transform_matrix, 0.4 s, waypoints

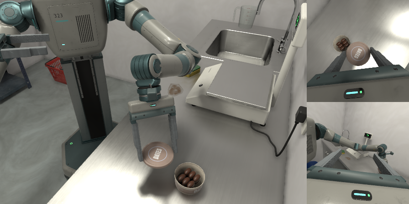R 442 -103 1254, 1 100 -7, 99 0 10, 128. L 789 164 1011, 46 -2 -89, -3 -100 0, 98. Camera 1230 5 1571, -75 25 -62, 32 95 0
right matrix: -0.102 0.995 0.010 0.442 0.071 -0.003 0.997 -0.103 0.992 0.103 -0.070 1.254; gripper: 0.128
left matrix: 0.888 -0.033 0.459 0.789 -0.028 -0.999 -0.017 0.164 0.460 0.003 -0.888 1.011; gripper: 0.098

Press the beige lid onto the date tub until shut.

right matrix: -0.103 0.995 0.010 0.442 0.071 -0.003 0.997 -0.103 0.992 0.104 -0.071 1.254
left matrix: 0.887 0.000 0.462 0.798 -0.003 -1.000 0.005 0.172 0.462 -0.006 -0.887 1.017; gripper: 0.088
